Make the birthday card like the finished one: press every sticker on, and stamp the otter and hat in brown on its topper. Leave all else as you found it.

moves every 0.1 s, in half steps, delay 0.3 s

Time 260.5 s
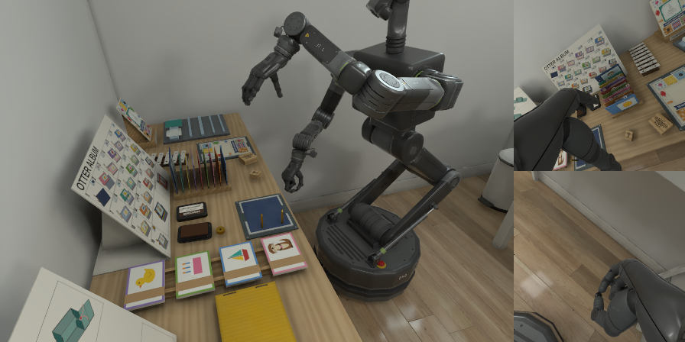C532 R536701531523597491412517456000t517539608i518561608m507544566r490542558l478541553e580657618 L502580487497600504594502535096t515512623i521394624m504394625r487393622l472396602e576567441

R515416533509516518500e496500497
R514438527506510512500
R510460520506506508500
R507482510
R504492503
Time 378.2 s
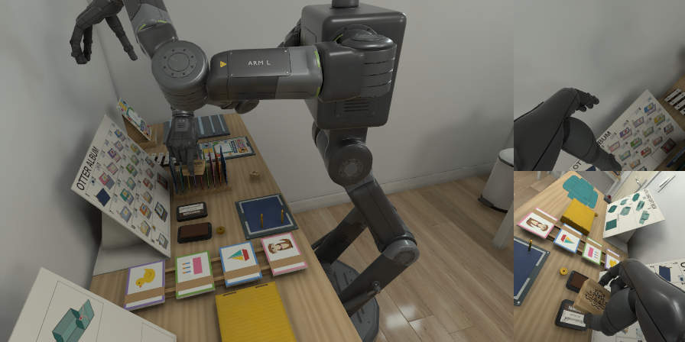C532 R450608437500600499502499400030t517515625i516574625m506545562r490543556l478542551e484590523 L409536445498600505600502498096t515512623i521394624m504394625r487393622l472396602e467535388

hold
hold
B501499495
B503495481
B505491463
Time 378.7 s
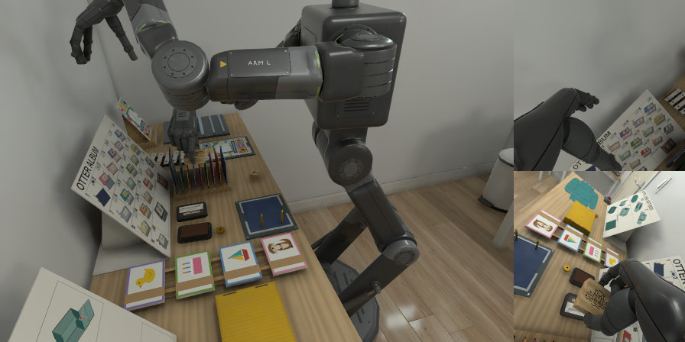C532 R450605441500600499502499400030t517515625i516574625m506545562r490543556l478542551e484589524 L409536445498600505600502498096t515512623i521394624m504394625r487393622l472396602e467535388

B507488450
B508487448
B507489457
B504493476
hold
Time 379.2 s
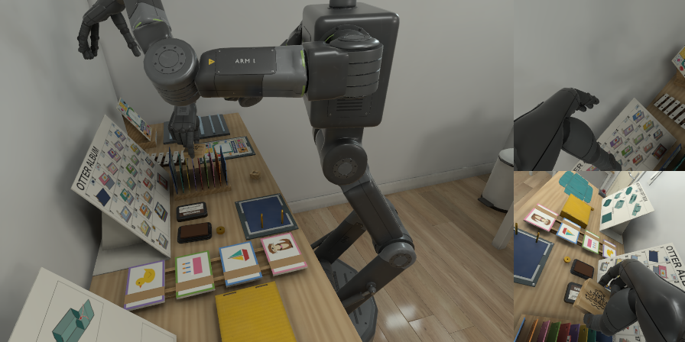C532 R448605456500600500491500400030t517515625i516574625m506545562r490543556l478542551e492589537 L407536464499600506599502487096t515512623i521394624m504394625r487393622l472396602e457535404

R505496488
hold
hold
hold
hold
